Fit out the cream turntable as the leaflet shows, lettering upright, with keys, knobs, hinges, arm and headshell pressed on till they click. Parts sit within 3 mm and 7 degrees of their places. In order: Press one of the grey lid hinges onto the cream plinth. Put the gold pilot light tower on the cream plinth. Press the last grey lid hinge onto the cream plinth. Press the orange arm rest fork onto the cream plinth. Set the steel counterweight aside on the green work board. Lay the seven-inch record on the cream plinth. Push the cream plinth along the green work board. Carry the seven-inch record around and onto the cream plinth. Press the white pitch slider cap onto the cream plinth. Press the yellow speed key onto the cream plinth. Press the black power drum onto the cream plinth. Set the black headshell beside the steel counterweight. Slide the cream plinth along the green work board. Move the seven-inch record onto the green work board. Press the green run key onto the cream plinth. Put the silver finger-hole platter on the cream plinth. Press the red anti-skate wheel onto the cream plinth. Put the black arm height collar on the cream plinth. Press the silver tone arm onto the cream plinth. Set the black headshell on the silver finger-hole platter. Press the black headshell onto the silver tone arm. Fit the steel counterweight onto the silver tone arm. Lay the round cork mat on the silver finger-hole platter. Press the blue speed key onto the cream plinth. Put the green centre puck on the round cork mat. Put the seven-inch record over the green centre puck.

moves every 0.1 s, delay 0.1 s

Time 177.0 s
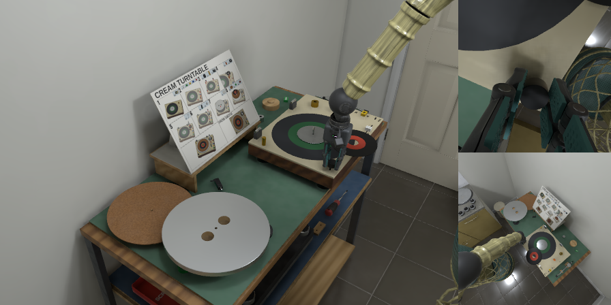C537 R587728536498600500589501454027e653569529

R500501500
hold
R500503500
R500505499
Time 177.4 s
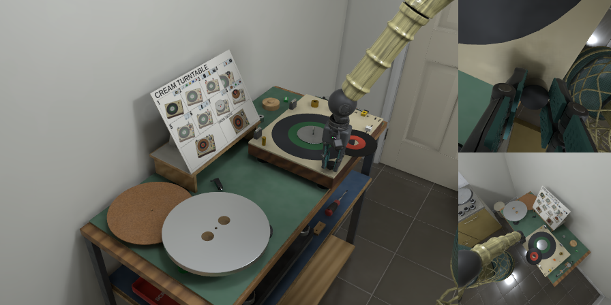C537 R587729536498600499589501454027e652569528

R500506500
R500506501
hold
hold
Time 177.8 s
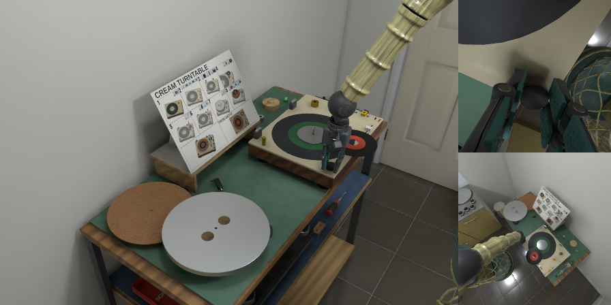C537 R587730535498600500589502454027e651570528

hold
R500505501
R500504501
R500503500
hold
R499503501
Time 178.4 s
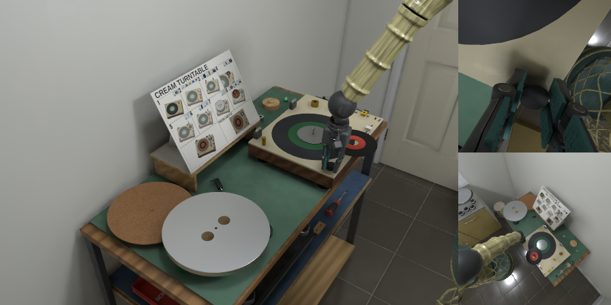C537 R587730535498600499589501454027e651570528

hold
hold
R500502502
hold
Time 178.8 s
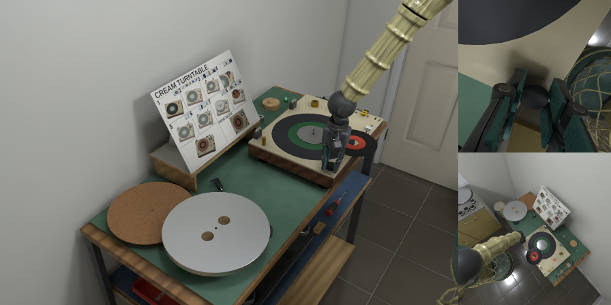C537 R587730535498600499589501454027e651570528

R501503501
R501501499
R500500498
R500501498
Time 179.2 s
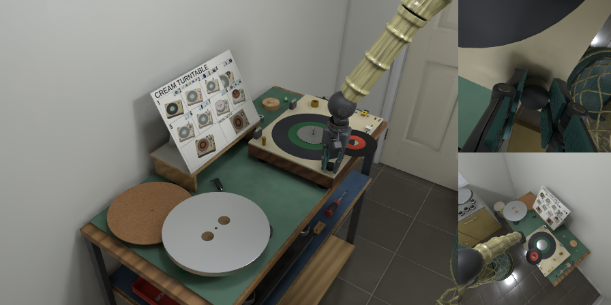C537 R587731536498600500589502454027e650570528

R500503499500500500500
R500505499
R500505500500500500500
R500504500501500500500
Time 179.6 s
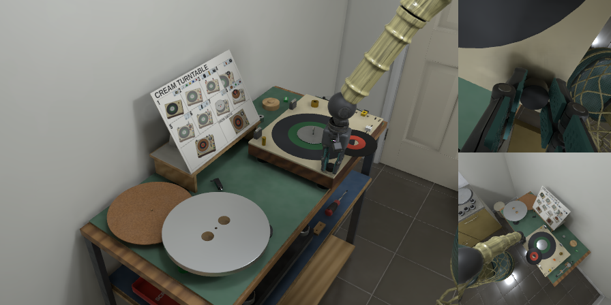C537 R587732536498600500589502454027e649570528

R500505499
R500506499
hold
R500505500
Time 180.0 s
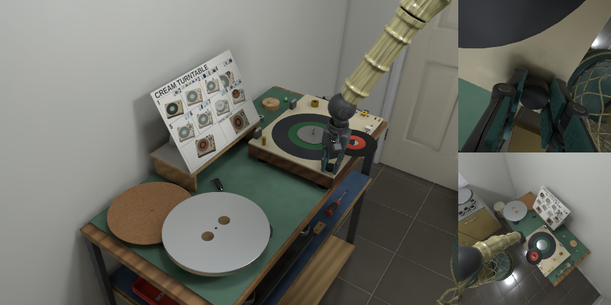C537 R587732536498600501589502454027e649570527

hold
hold
R500500500 B500500500
hold
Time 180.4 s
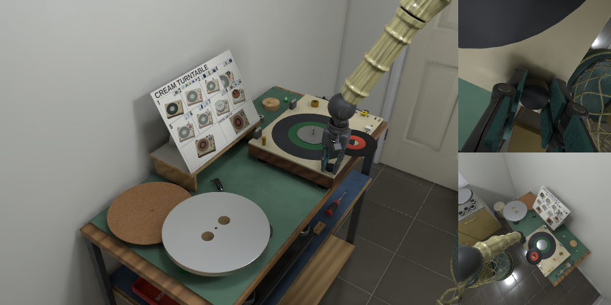C537 R587732536498600501589502454027e649570527

hold
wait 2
R499502500
R499506500
R500511500
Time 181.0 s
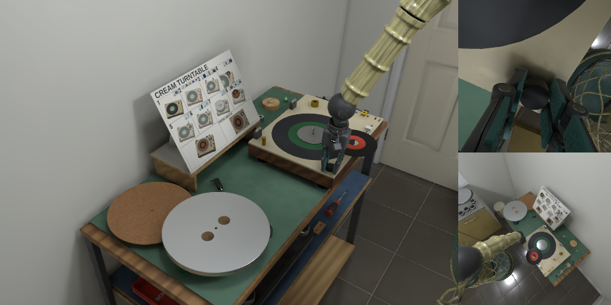C537 R587732536498600501589502454027e649570527

R500512500
hold
hold
R500513500
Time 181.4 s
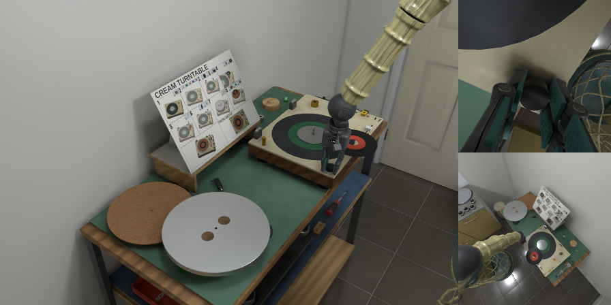C537 R587732536498600501589502454027e648570526

R500515500
hold
R499513499
hold
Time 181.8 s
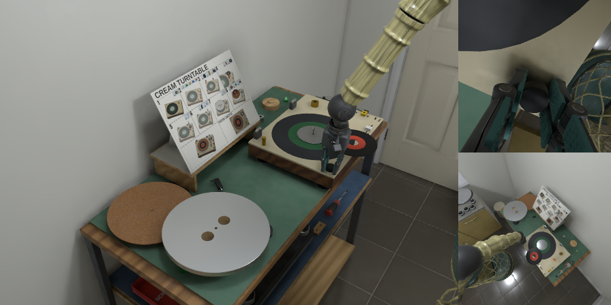C537 R587733536498600501589503454026e647571526

hold
R499507498
R499502498499500500512
R499501498
hold
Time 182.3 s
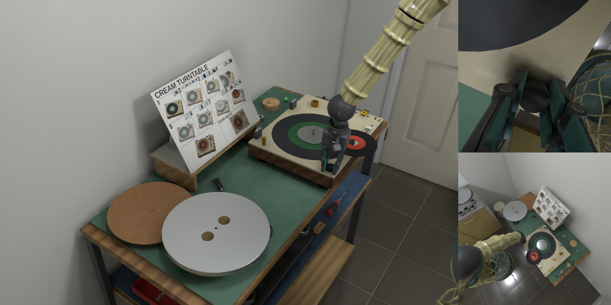C537 R587733536499600501589502454027e648571526

hold
R500497500
R500485500
R498472500e519485499
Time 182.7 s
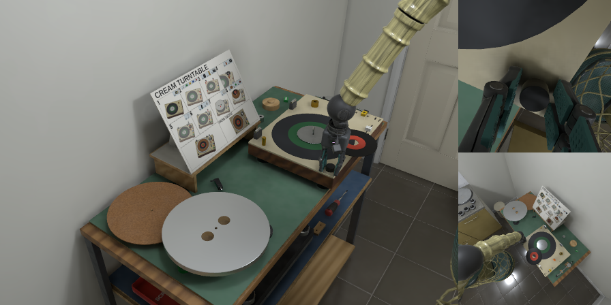C537 R587733536498600501589502454039e648571527

R489462499500497500500e522484500
R477462499500494500500e515490501
R459480499500490499500e495507505
R446503498500486499496e474525510
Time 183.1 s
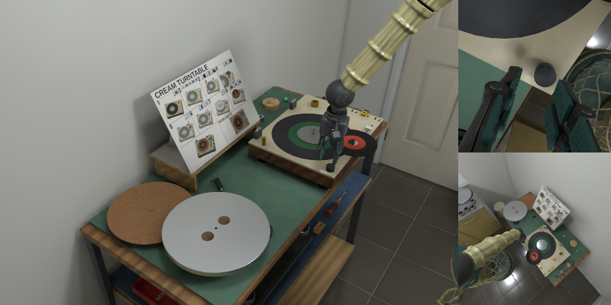C537 R580717536498600501591502460038e654566527

R440516498500485499500e465535511
R439516498500485500500
R441515497500485501500
R442515497500485501500
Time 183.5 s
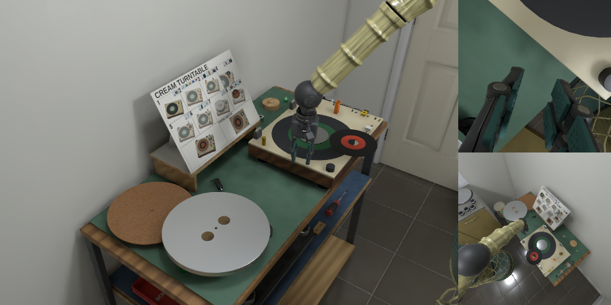C537 R557721535499600500598501478034e643578530

R441517497500485500500e465543504
R439517497500485500500e466546503
R440516498500485501500e466548499
R440516497500485501500e466550495
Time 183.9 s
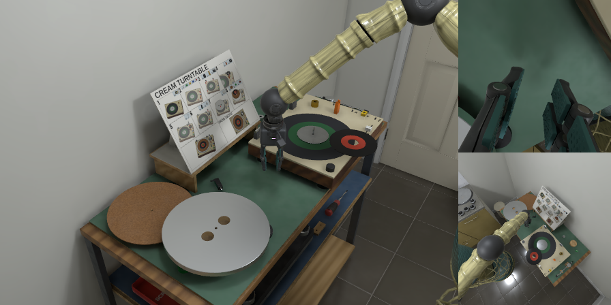C537 R529729535500600500600500503034e624602532

R441516497501485501500e466553491
R441516497501485501500
R443517497500485501500
R449518497500486501500
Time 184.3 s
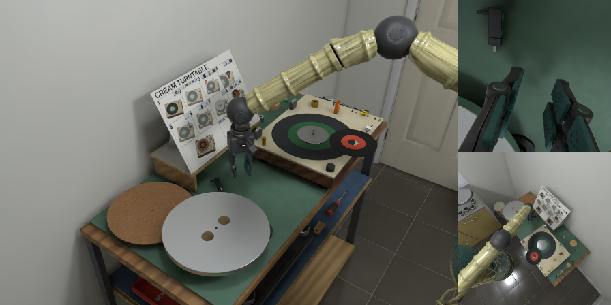C537 R504735534501600500597499525034e609626526

R468522497
R487524498501497501500
R497515500
hold
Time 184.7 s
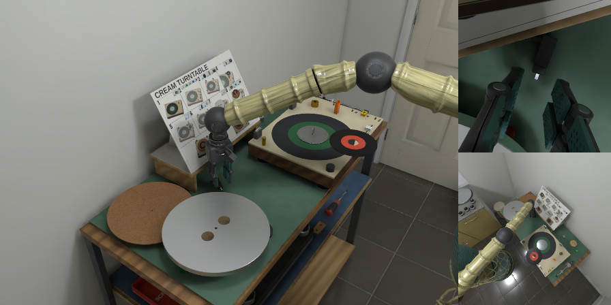C537 R493743533501600499594499535034e603640522

R500500500
hold
hold
hold
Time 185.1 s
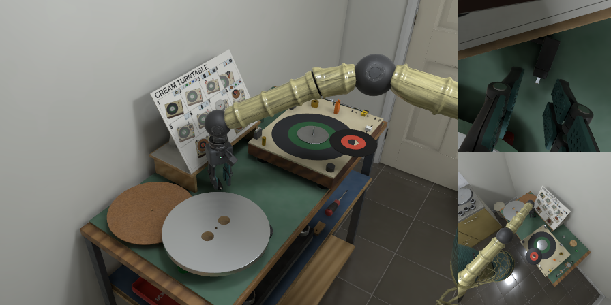C537 R492744533500600500594500535034e603640521

R503509502500500501500
R505518503
R504522502
R501520500
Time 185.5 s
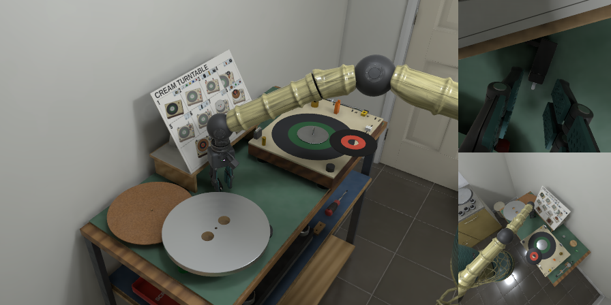C537 R494749534499600500594501535034e603641523

R500511499
Re500504503
R500499500
hold
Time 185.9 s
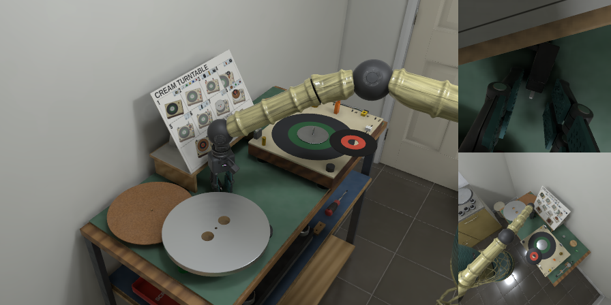C537 R494753534499600500594501535035e603645523

hold
hold
hold
hold
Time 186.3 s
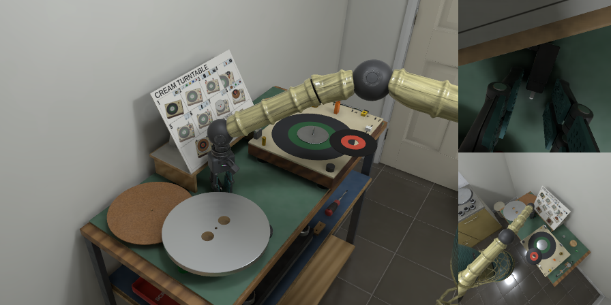C537 R494753534499600500594501535034e603645523

R500500499
hold
hold
hold
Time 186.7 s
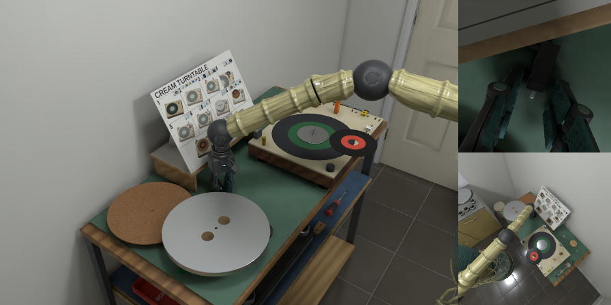C537 R494753534499600500594501535034e603645523

R500500500500501500466
hold
R500499500500500500500
hold
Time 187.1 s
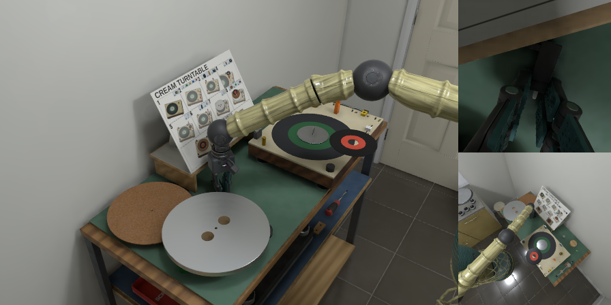C537 R494753534499600500594501535017e603645523

R501492500
R501480500
R500463500
R500450499
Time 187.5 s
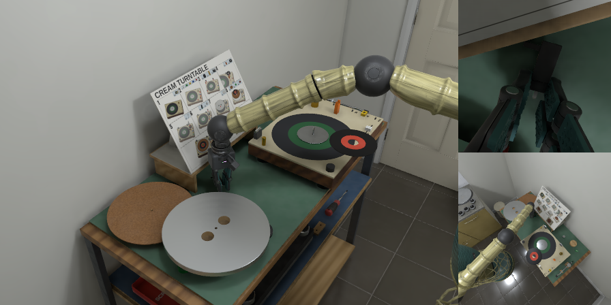C537 R494748534499600500594501535017e604642523

R503444504500499500500e510465504
R508445513500498500500e514466510
R515456527500496499500e519473518
R522472540499493499500
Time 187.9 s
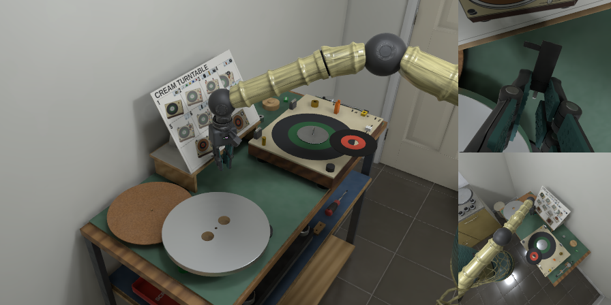C537 R496724538499600501593501537017e608627525

R526484550499492500500
R528489553500492500500
R529489553500491500500
R528490551500491499500e525497529
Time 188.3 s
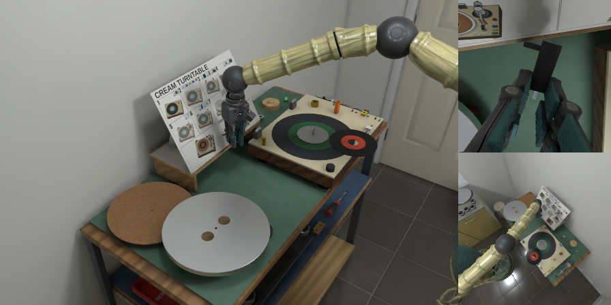C537 R507717559499600500588501548017e618619537

R527490552500492499500e525499527
R528491552500492500500e524499526
R528490552500491500500e524500525
R528489551501491500500e523502524
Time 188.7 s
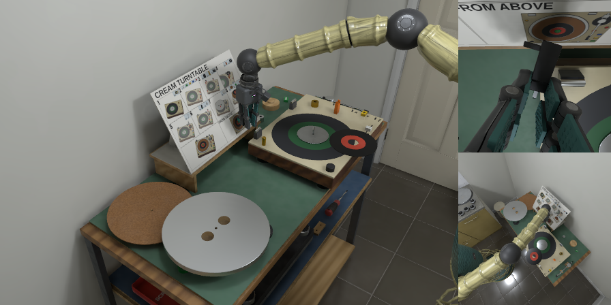C537 R521713584499600499580501560017e632618552

R528490551501492500500
R528491551500492500500
R527490552500491500500
R527490552500491500500
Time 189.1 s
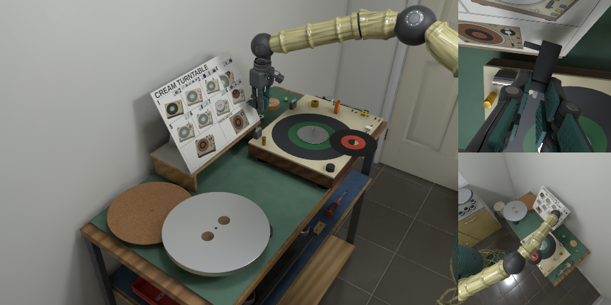C537 R532709604499600499573501569017e639619559

R525496546501492500500
R520506536501494500500e510513513
R513516523501496499500e505517510
R506522513
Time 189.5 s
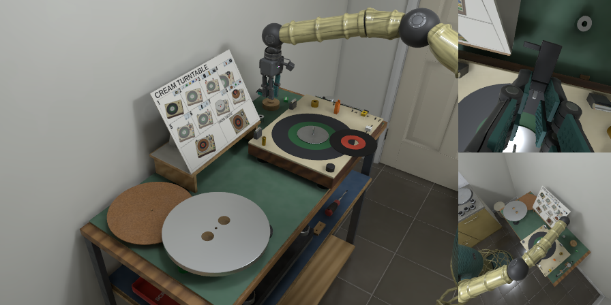C537 R542709622499600499565501576017e645624565

R502525505
R500526501
R500525499
R500526499
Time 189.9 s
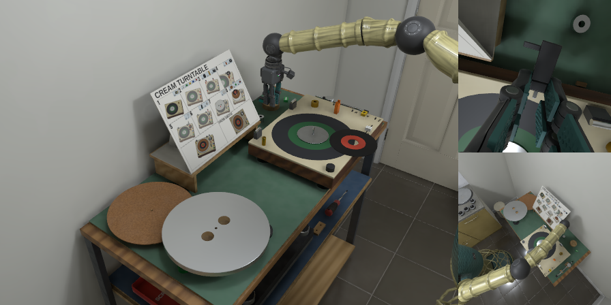C537 R543720624500600500564500577017e645630567

R500527500
R500526500
R500526499
R500526499
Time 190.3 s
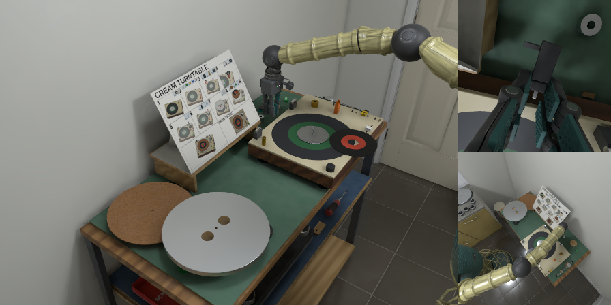C537 R544733624500600500564500577017e643638567

R500526500e499519503
R500527500e499520503
R500525500e498515500
R500522500
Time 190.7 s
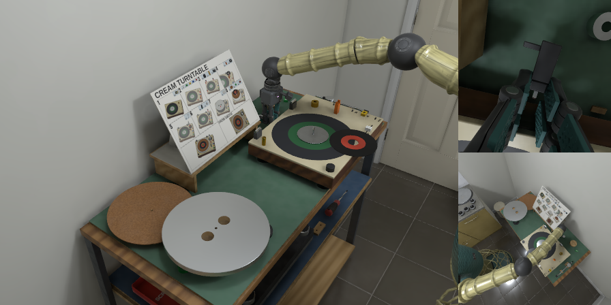C537 R544744624500600500564500577017e642644568

R500515499
hold
hold
R500499500
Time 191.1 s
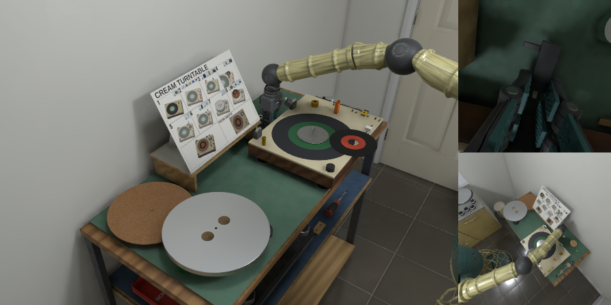C537 R544749624500600500564500577017e641648568

hold
hold
hold
R501504501
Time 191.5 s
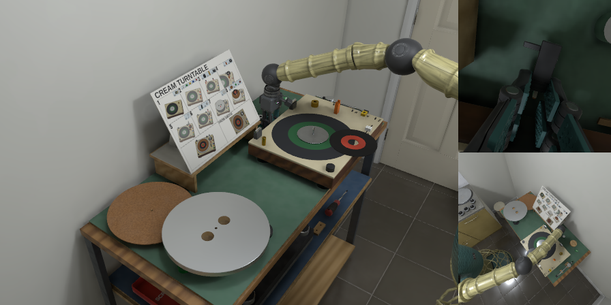C537 R543749624500600500564500577017e641648568

R502509502
R502512502500500501500
R502510502
R502506501
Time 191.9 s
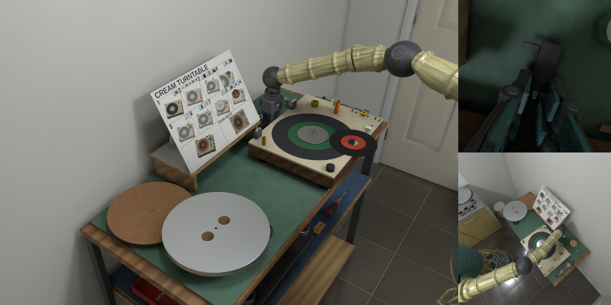C537 R544753625499600500564501577017e641650568

hold
R500500500
hold
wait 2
R500500499500500500513
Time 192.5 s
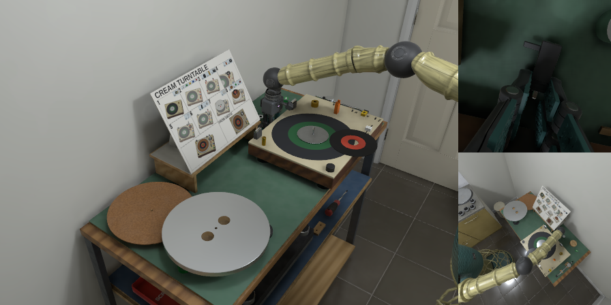C537 R545754625499600500564501577017e641651568

hold
R500500500
hold
R500493500
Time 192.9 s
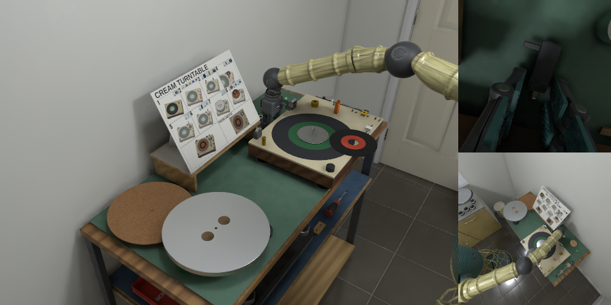C537 R545754625499600500564501577030e641651568

R500482499
R500469499
R500457500e507474501
R500448500e508471501
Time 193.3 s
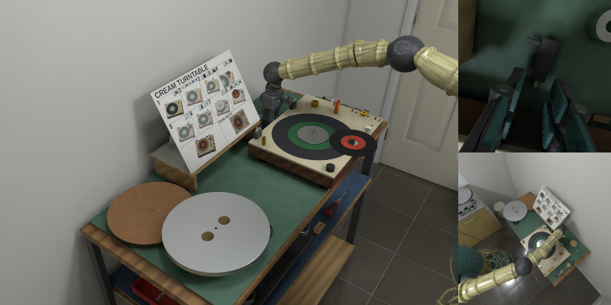C537 R544745625499600500564501577030e642646568

R500447499e507471499
R500450499e505473498
R500452500e505474497
R500460499e503480497
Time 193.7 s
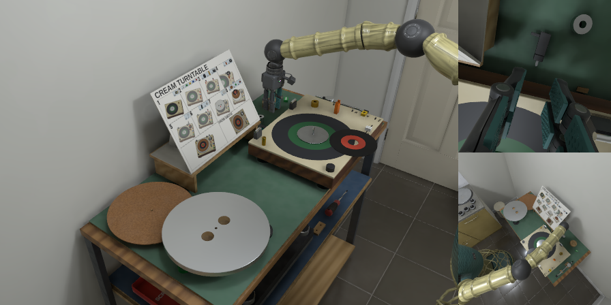C537 R544723625498600500564501577030e646633568

R500471499e502486497
R500484500e500493498
R500493501e500498500
R500499500
